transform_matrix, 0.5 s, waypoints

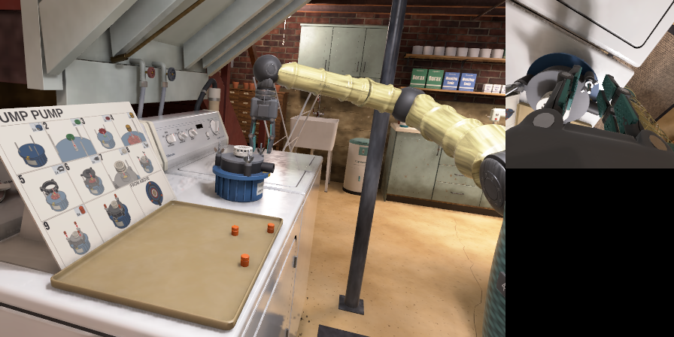R 608 -608 149, 0 0 -100, -100 1 0, 39. Camera 539 472 342, 8 -97 -24, -99 -10 7
matrix: -0.009 -1.000 0.002 0.608 -1.000 0.009 0.003 -0.608 -0.003 -0.002 -1.000 0.149; gripper: 0.039

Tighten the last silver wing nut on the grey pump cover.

matrix: 0.854 -0.521 0.003 0.606 -0.521 -0.854 0.006 -0.610 -0.001 -0.007 -1.000 0.149
